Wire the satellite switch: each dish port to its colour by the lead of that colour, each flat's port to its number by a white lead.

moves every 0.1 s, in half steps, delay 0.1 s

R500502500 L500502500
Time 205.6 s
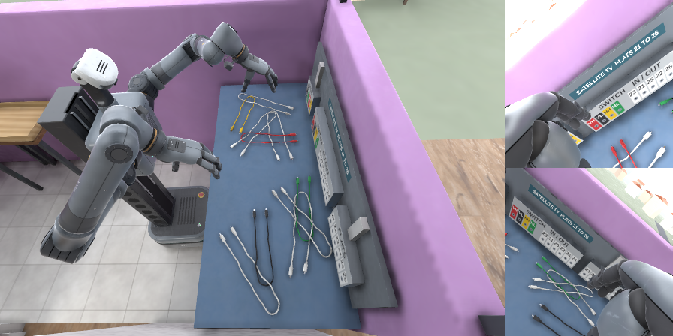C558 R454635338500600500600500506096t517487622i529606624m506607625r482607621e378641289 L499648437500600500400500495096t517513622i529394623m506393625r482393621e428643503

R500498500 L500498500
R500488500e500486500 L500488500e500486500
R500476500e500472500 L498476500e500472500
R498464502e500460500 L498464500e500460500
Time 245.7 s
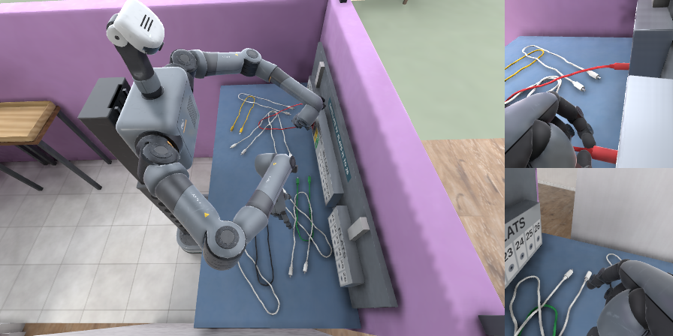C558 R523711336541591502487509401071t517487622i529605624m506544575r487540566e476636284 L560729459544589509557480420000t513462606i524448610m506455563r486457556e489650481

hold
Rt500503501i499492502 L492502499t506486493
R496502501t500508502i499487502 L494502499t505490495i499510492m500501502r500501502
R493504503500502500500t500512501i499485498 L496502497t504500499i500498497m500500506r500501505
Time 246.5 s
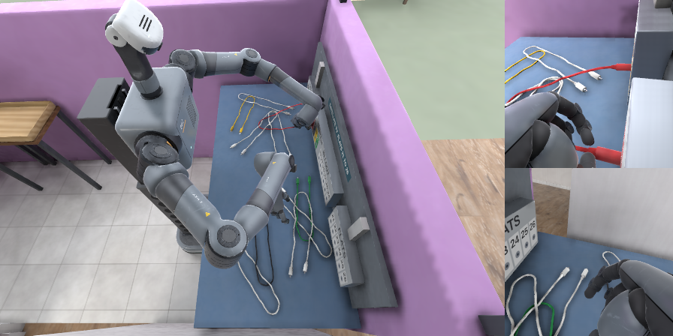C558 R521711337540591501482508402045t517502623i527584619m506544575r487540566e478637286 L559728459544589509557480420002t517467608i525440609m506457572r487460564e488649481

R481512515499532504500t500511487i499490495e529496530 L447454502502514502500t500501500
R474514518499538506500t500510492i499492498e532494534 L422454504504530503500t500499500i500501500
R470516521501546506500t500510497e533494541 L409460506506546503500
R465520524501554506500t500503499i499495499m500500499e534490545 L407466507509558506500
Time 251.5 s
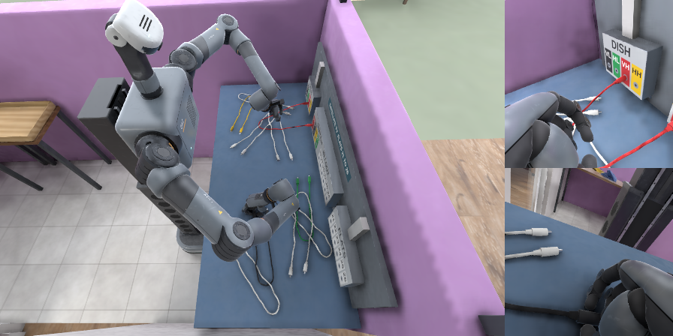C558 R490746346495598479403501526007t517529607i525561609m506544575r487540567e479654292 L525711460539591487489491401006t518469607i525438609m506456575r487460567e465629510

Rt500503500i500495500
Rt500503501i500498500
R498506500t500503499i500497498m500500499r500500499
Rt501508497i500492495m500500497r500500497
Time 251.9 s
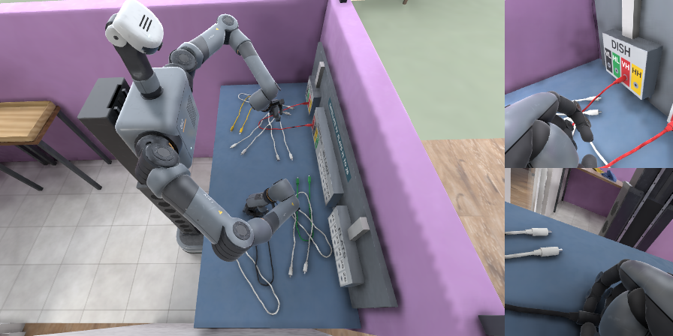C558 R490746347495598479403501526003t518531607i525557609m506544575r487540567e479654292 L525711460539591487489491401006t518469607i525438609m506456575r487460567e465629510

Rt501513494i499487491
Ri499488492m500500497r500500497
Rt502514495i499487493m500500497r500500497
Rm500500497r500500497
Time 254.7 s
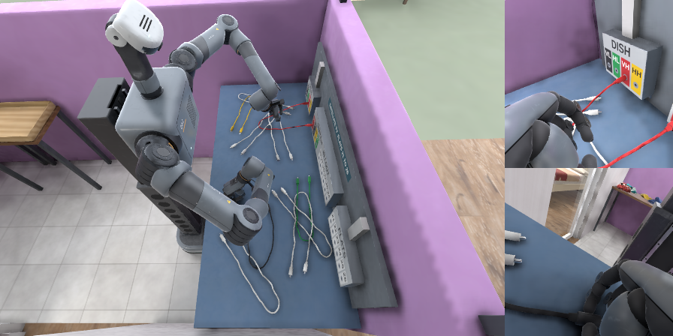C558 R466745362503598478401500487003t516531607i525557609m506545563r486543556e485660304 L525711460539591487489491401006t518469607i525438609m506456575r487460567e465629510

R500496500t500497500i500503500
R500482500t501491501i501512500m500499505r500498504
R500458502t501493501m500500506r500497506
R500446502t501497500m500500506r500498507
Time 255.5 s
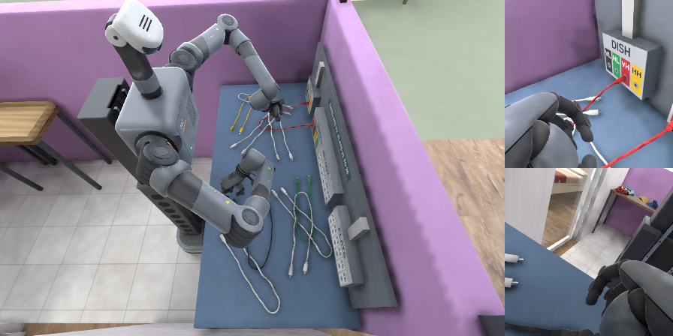C558 R466732363503598478401500487017t517523607i526569609m506544573r487540565e486653301 L525711460540591487489491401006t518469607i525438609m506456575r487460567e465629510

hold
Rm500500501
R506498499503506494500t500505500i499495500
R518494501505514483500
R528492501507528471500
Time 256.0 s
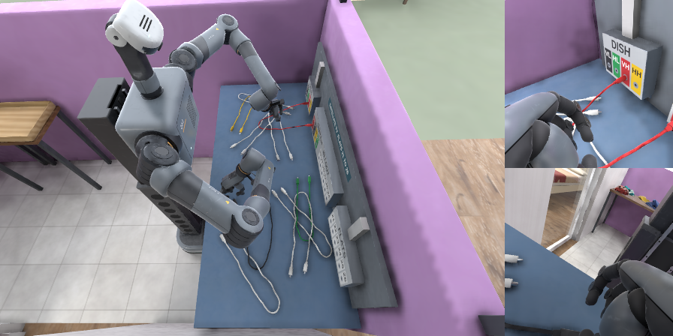C558 R466732363504598479401501488015t517524608i526568609m506544575r487540567e485653300 L525711460539591487489491401006t518469607i525438609m506456575r487460567e465629510

R536494501507544463500i500498500
R544496502505554460500t500498500
R548496503503558462500t501503498i500494497m500500498r500500498
R550496503501560464500t500499500i500499500m500501500r500500501
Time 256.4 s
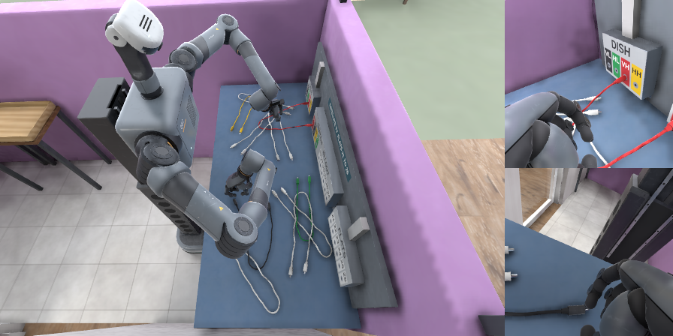C558 R475730363522595479405526518009t517528608i525564609m506544575r487540567e482647292 L525711460539591487489491401006t518469607i525438609m506456575r487460567e465629510

R552496504498562467500t501505498i500495498m500500498r500500499
R554498504493564472500t499500501i500503502m500500501r500500501
R558498505492564476500i500503501
R560498503491566480500
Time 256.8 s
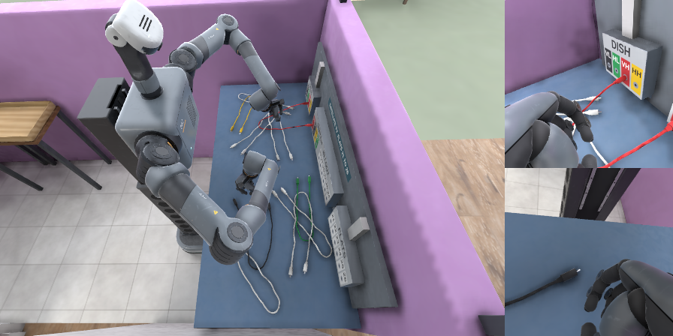C558 R486729363531588464432547556005t518531606i525560608m506544574r487540566e480644289 L525711460539591487489491401006t518469607i525438609m506456575r487460567e465629510

R560498503492568486500t500499500e512494510
R561500501495568493500
R563500501498568498500
R561502499504570501500
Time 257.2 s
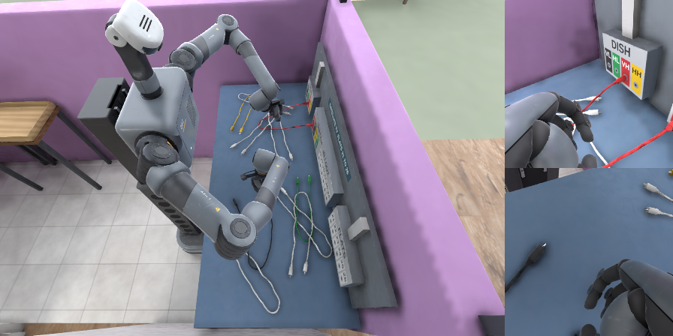C558 R499728363517583447472556578008t517529607i525563609m506544575r487540567e482644292 L525711460539591487489491401006t518469607i525438609m506456575r487460567e465629510

R561502499509570504500
R560504497515570507500
R558506496519568506500
R554506496524566504500
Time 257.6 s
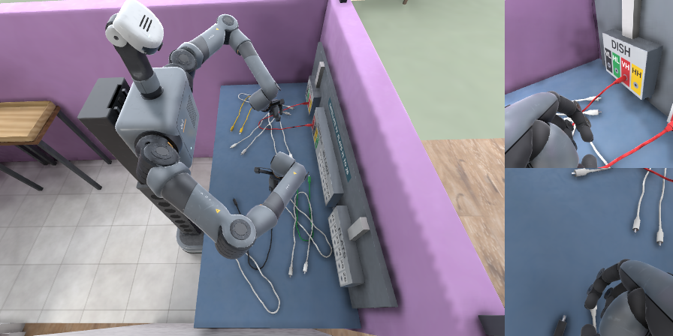C558 R512728364486586451514551585008t517529607i525564609m506544575r487540567e481647292 L525711460539591487489491401006t518469607i525438609m506456575r487460567e465629510

R552506495528566503500
R549510497534564502500
R545512496537562499500
R542516495540558495500
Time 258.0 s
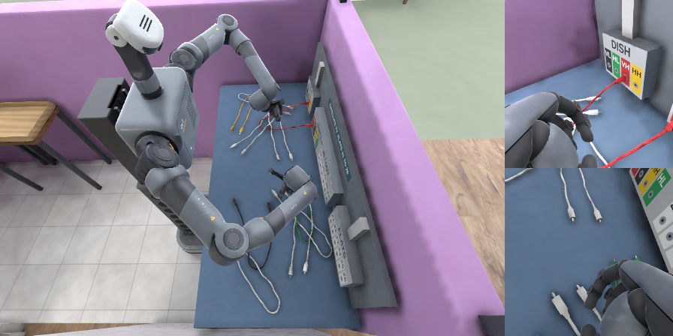C558 R522729365465592482553536577008t517529607i525564609m506544575r487540567e476651288 L525711460539591487489491401006t518469607i525438609m506456575r487460567e465629510

R539518497544554492500e455516469
R531522496538542491500e463518479
R523526496526526491500
R512524500514514492500
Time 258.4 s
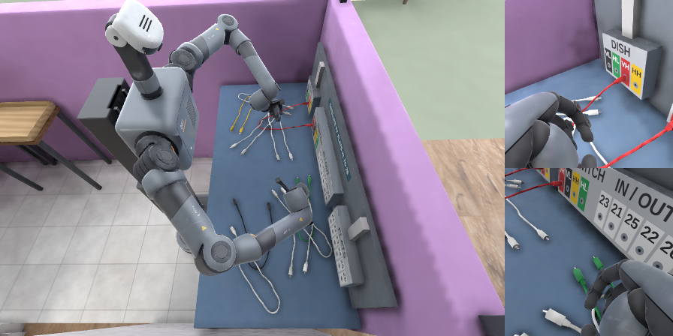C558 R531732365468592523581513558008t517529607i525564609m506544575r487540567e468655282 L525711460539591487489491401006t518469607i525438609m506456575r487460567e465629510

R506514503
hold
hold
hold
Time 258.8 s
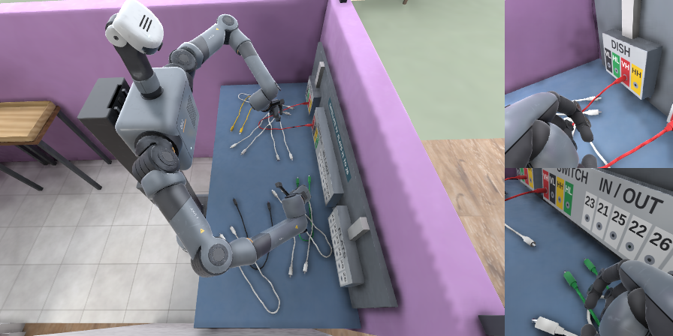C558 R533735366473591531584507553008t517529607i525564609m506544575r487540567e465658282 L525711460539591487489491401006t518469607i525438609m506456575r487460567e465629510

hold
R483516513502498500500
R469532525502496500500
R469548525500496500500
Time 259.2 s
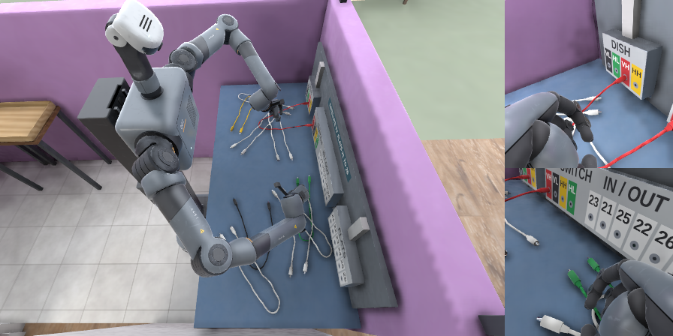C558 R531738367472591531584507554008t517529607i525564609m506544575r487540567e465659282 L525711460539591487489491401006t518469607i525438609m506456575r487460567e465629510

R478552518
R488544510500498500500
R495528503
R498514500
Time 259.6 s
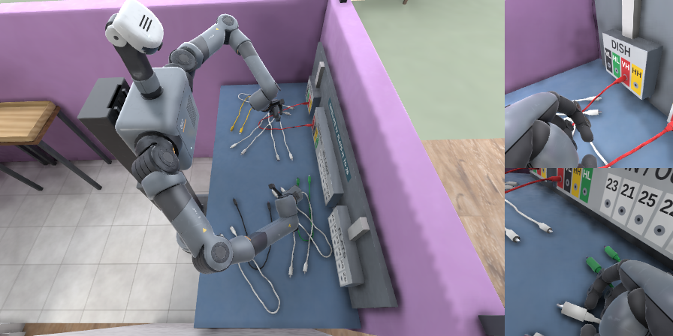C558 R527746371472591531583507556008t517529607i525564609m506544575r487540566e465664285 L525711460539591487489491401006t518469607i525438609m506456575r487460567e465629510

R498514500t500500501
hold
hold
hold
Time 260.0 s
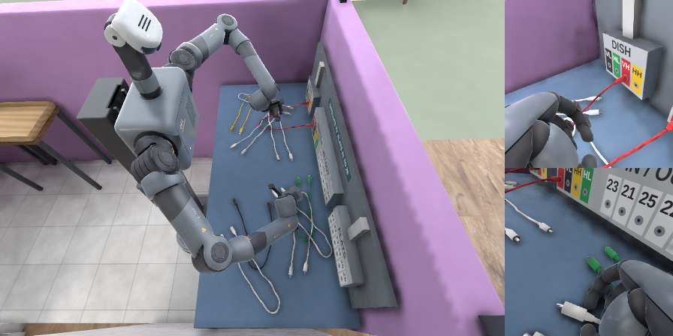C558 R527746371473591530583506556008t517529607i525563609m506544575r487540566e465665285 L525711460540591487489491401006t518469607i525438609m506456575r487460567e465629510

R498508500r500501501
R496502497t500500502
R496502497
R497506495r500500501
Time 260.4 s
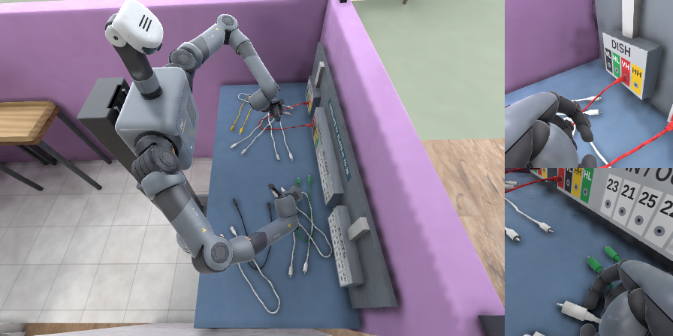C558 R527746370473591530583506556007t517530608i525563609m506544575r487541567e465664285 L525711460539591487489491401006t518469607i525438609m506456575r487460567e465629510

R495510495500500502500
R495516495
Rt499498501
hold
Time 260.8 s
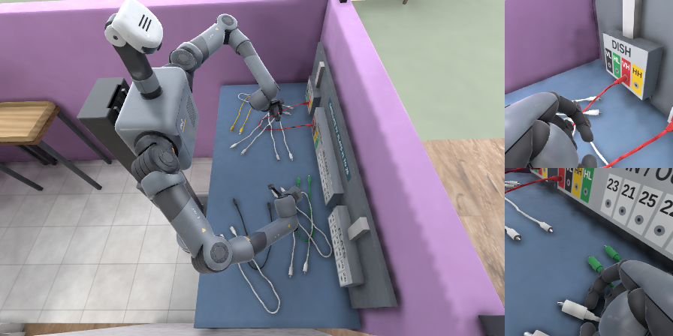C558 R527746370473591530583506556006t518530607i525563609m506544575r487541568e464664285 L525711460540591487489491401006t518469607i525438609m506456575r487460567e465629510

Rt499497501r500499499
hold
Rt498497501
R495508495
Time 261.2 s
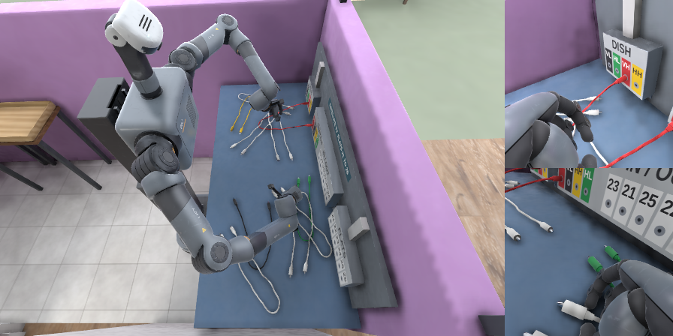C558 R527746370473591530583506556007t518530607i525563609m506544575r487540567e464664285 L525711460540591487489491401006t518469607i525438609m506456575r487460567e465629510

R493504495
R493504493t498497501
R495506493r500500499
R495510493t499498501
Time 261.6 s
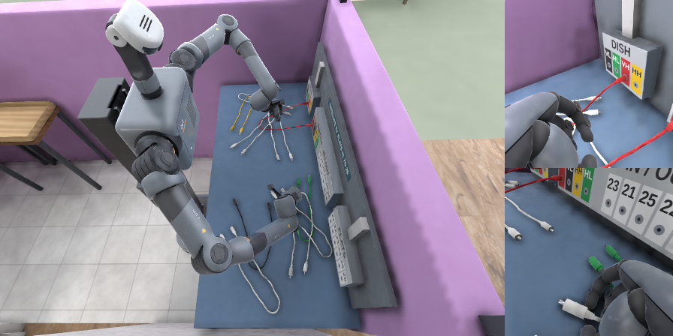C558 R526746370472591530583507556009t517528608i525563609m506544575r487540567e464664284 L525711460539591487489491401006t518469607i525438609m506456575r487460567e465629510

R495514493
R495516493t500499501
hold
Rr500499499
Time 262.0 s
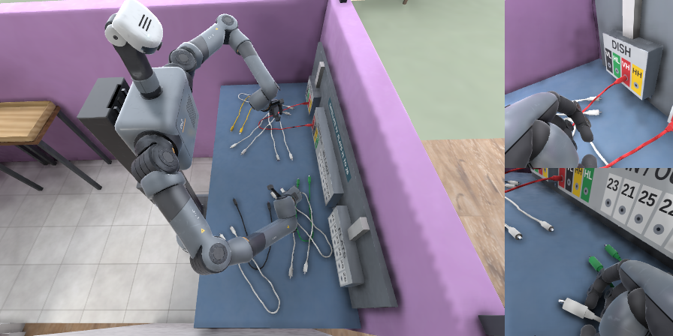C558 R526746369473591530583506556008t517529607i525564609m506544575r487540567e464664284 L525711460540591487489491401006t518469607i525438609m506456575r487460567e465629510

Rt500499502
R497514495
R495508495
R495504495t499499502
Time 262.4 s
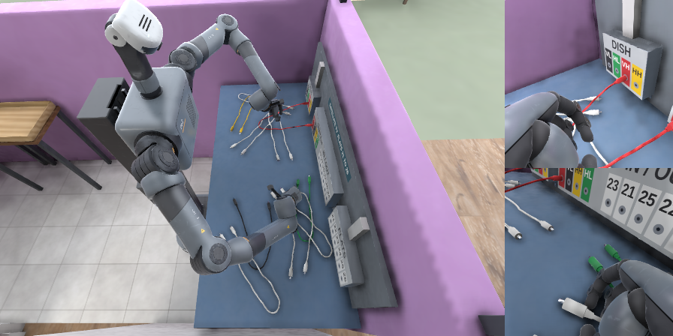C558 R526746369473591530583506556008t518529607i525563609m506544575r487540566e464664284 L525711460540591487489491401006t518469607i525438609m506456575r487460567e465629510

R495504495
R493506493
R493510493t499498501
R495516495
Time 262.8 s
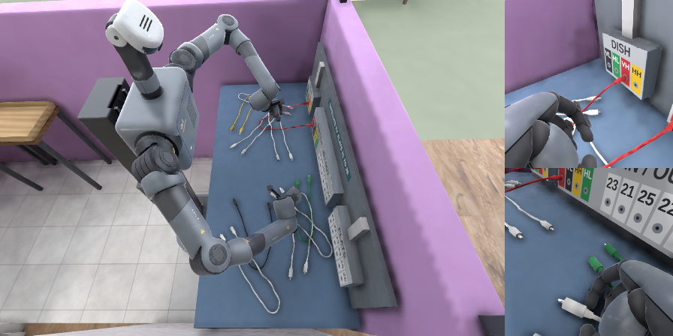C558 R525746369472591530583507556007t518530608i525564609m506544575r487540566e463663283 L525711460539591487489491401006t518469607i525438609m506456575r487460567e465629510

R497516495r500500501
hold
Rr500501501
hold
Rt499500501i500498500
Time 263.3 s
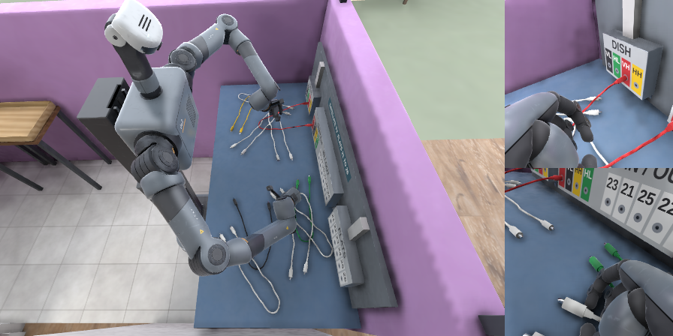C558 R525746368473591530583506556007t518530607i525564609m506544575r487540567e463664283 L525711460540591487489491401006t518469607i525438609m506456575r487460567e465629510

Rt499503500i499495500
hold
Ri499495500
Rt500502501i500495500
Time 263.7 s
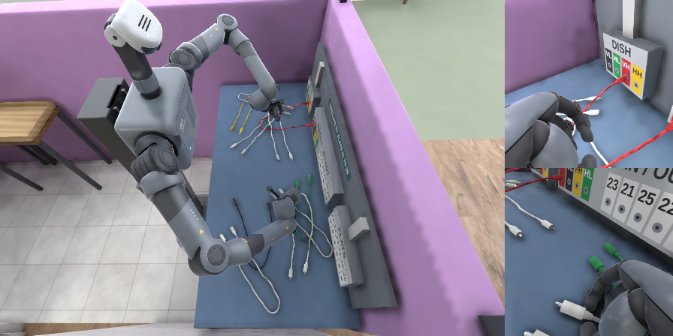C558 R525746368473591530583506556004t518531607i525560609m506544575r487540567e463664283 L524711460540591487489491401006t518469607i525438609m506456575r487460567e465629510

Rt500502501i500495500
Rt499503501i499495500
Rt499500501i500499500
Rt500505499i500495497m500500499r500500499
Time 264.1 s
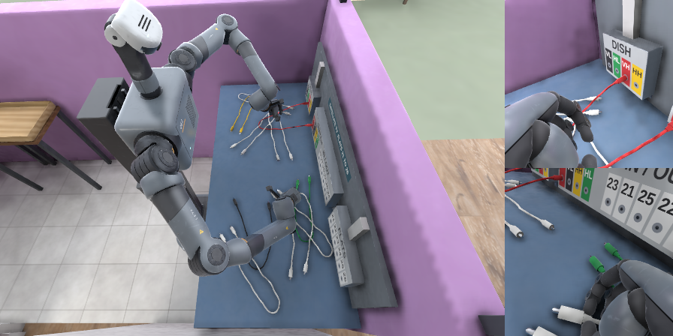C558 R525746368473591530583506556000t518533607i525554609m506544575r487541567e463663283 L524711460540591487489491401006t518469607i525438609m506456575r487460567e465629510

Rt501511495i499490493m500500497r500500497
Rt502515493i499486490
Ri499486491m500500497r500500497
Rt502514494m500500497r500500497
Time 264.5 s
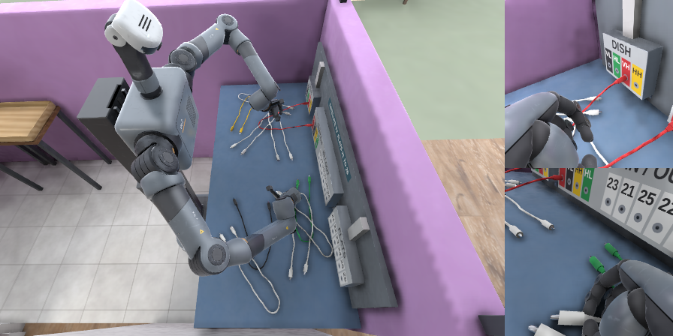C558 R525746368473592530583506556000t517535606i524553608m506544572r487541565e463664283 L525711460540591487489491401006t518469607i525438609m506456575r487460567e465629510

Rm500500497r500500497
Rm500500497r500500497
Ri499486491m500500497r500500497
hold
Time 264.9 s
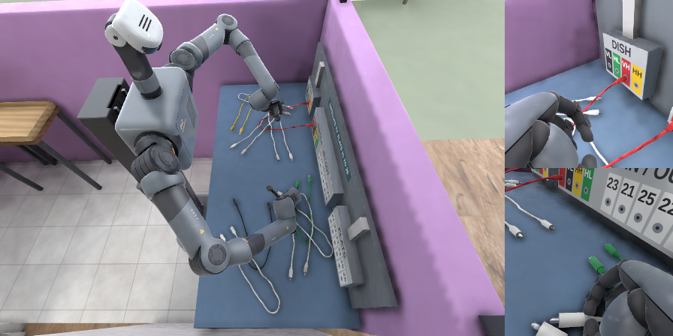C558 R525746369473591530583506556000t516536606i524552609m506544569r487541563e463664283 L525711460540591487489491401006t518469607i525438609m506456575r487460567e465629510

Rm500500497r500500497
hold
hold
Rm500501498r500501497
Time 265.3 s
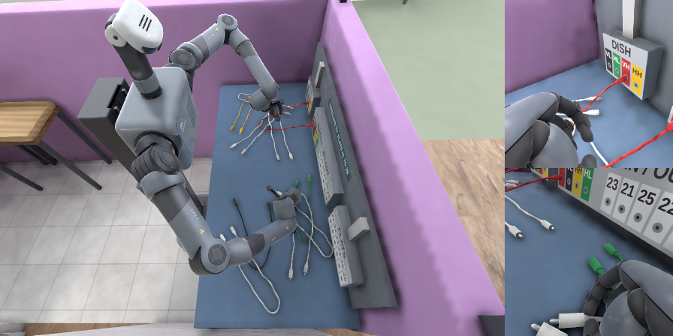C558 R525746369473591530583506556000t516536606i524552609m506544565r487542560e463664283 L525711460540591487489491401006t518469607i525438609m506456575r487460567e465629510

R495512495
R497496495
R497476495
R502448498495488503500
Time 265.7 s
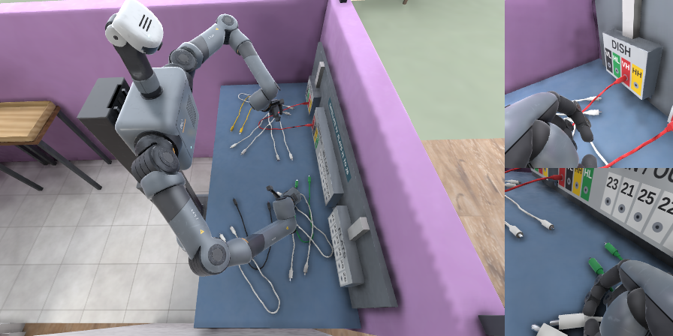C558 R525746368472591530583507556000t516536606i524552609m506545563r486543557e463663283 L525711460539591487489491401006t518469607i525438609m506456575r487460567e465629510

R507432497489472506500t504513495i499487491
R512436500483456505500t505514494i499486490
R513454498479442504500
R512468500477434504500
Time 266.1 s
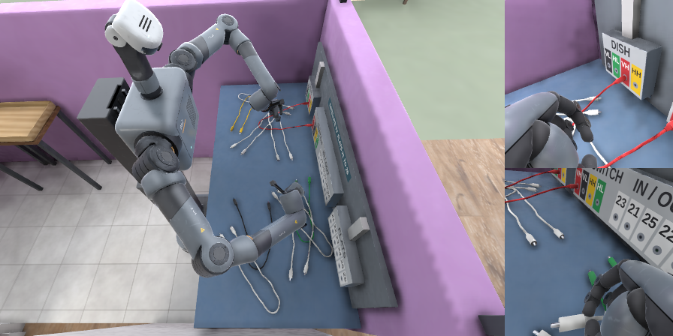C558 R526733367466592517571514569000t515536606i524551609m506545563r486543557e468656283 L525711459540591487489491401006t518469607i525438609m506456575r487460567e465629510

R510474500479432502500
R511478498482432499500
R509482498485432495500t504513495i499487491
R509484498487430494500
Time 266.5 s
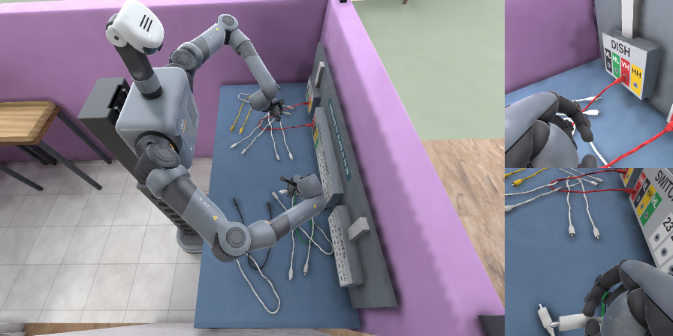C558 R528728365465592484530527592000t515536606i524551609m506545563r486543557e479653292 L525711460539591487489491401006t518469607i525438609m506456575r487460567e465629510

R509488498489430494500t504510496i499489493r500500499
R509490496491430494500t503509497i499490494
R507492495493432495500t503506498i499492495
R507492495495432495500t503507497
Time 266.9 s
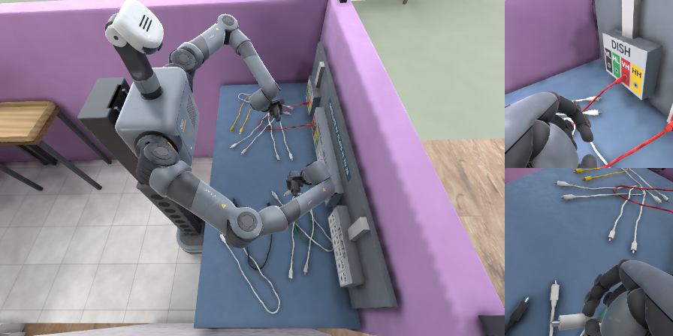C558 R531725363484591463482534592000t515536607i524552610m506545563r486543556e487650300 L525711460539591487489491401006t518469607i525438609m506456575r487460567e465629510

R507494493497430495500
R509496494499430496500
R509498494498430498500
R510498492498430498500
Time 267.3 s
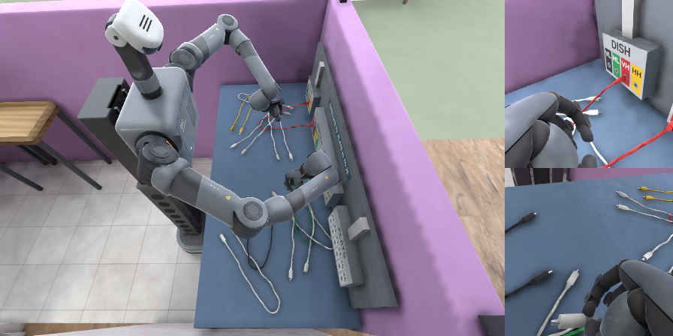C558 R533723362509591459440538571000t515536607i524552610m506545563r486543556e490648306 L525711460539591487489491401006t518469607i525438609m506456575r487460567e465629510

R510498492500430500500
R508502491500432502500
R510502492500432502500
R512504490497432504500
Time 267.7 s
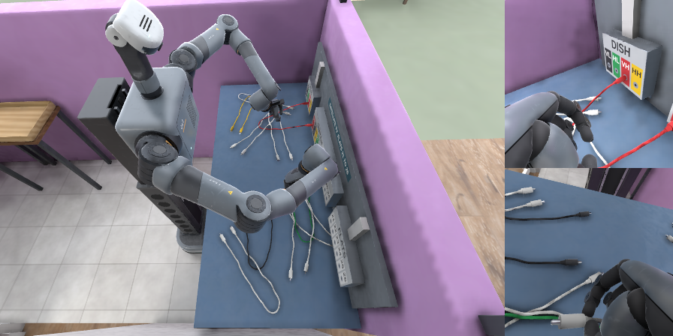C558 R536722360529590468413539531000t515536607i524552610m506545563r486543556e492646309 L525711460539591487489491401006t518469607i525438609m506456575r487460567e465629510

R514504490495432503500
R514506488495432503500
R514508488495432503500
R517510487494432501500
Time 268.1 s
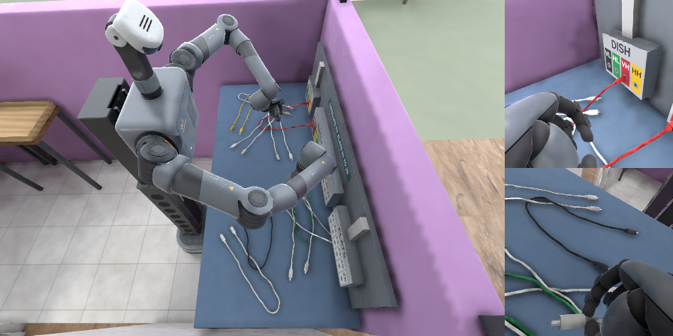C558 R539723359539591484409537484000t515536607i524552610m506545563r486543556e494643310 L525711460539591487489491401006t518469607i525438609m506456575r487460567e465629510

R518512489494432501500
R521516488492432501500
R525520488490434500500
R526526493492452499500
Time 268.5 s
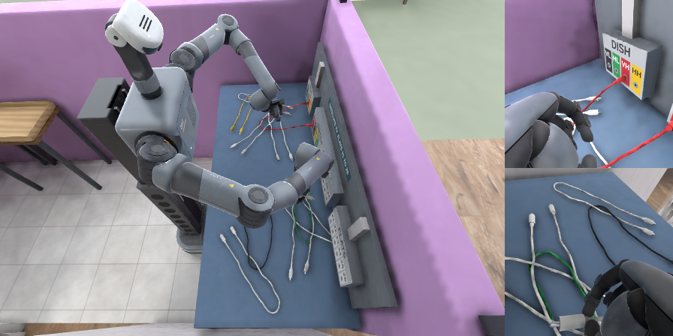C558 R544725357543590501429534439000t515536607i524552610m506545563r486543556e494640310 L525711460539591487489491401006t518469607i525438609m506456575r487460567e465629510

R527530495496474499500i499491494
R519522497498488500500i499492495
hold
R500502500
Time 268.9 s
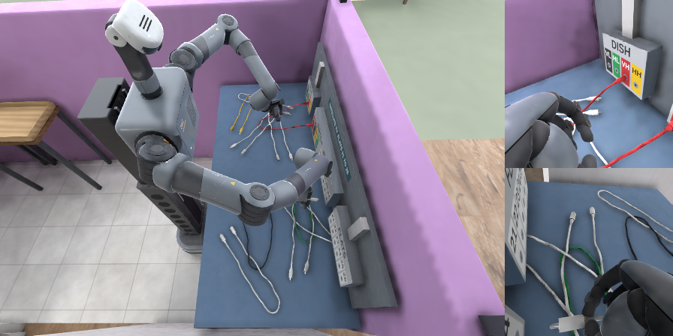C558 R549730356542591508446532422000t515536607i524552610m506545563r486543556e495641312 L525711460539591487489491401006t518469607i525438609m506456575r487460567e465629510

hold
R500502500
R512502502500498498500
R528500505498496498500
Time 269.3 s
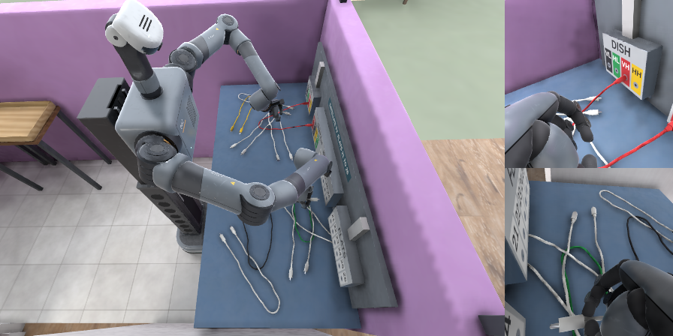C558 R549730356542590508446532422000t515536607i524552610m506545563r486543556e495641312 L525711460539591487489491401006t518469607i525438609m506456575r487460567e465629510

R529500505498496500500
R522500504
R512500500
hold
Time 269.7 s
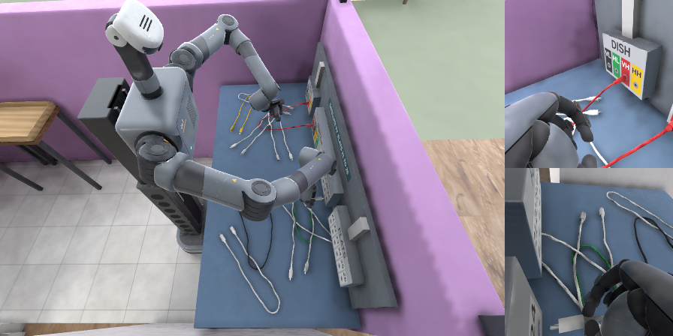C558 R554730357542590508448531420000t515536607i524552610m506545563r486543556e496642316 L525711460539591487489491401006t518469607i525438609m506456575r487460567e465629510

hold
hold
R502502500
R506502499500500502500
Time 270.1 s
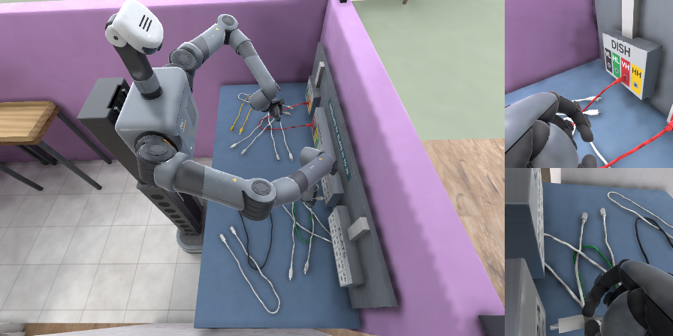C558 R555730357542590508449531420000t515536607i524552610m506545563r486543556e496642316 L525711460539591487489491401006t518469607i525438609m506456575r487460567e465629510

R508502499
R510502500
R510502500
R508502501
